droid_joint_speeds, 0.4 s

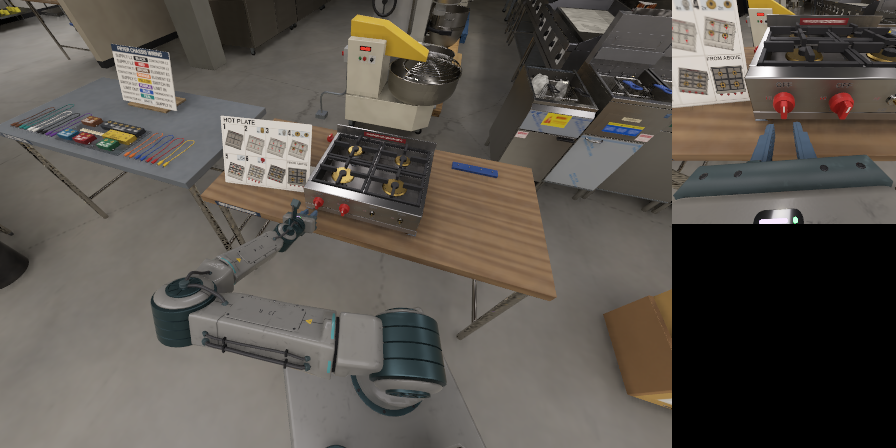R joints -71 86 -59 111 35 -7 54, 632 74 119, 74 -49 -46, -52 -85 9, 26. Torso joints 604. Base. Head -14 52. Camera -3 132 848, 60 -15 -78, -24 -97 0

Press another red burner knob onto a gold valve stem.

[0.72, -1.09, 0.60, -0.05, -0.90, 0.43, -0.73, 0.77, 0.000, 0.000, 0.000, 0.000, 0.00, 0.00]
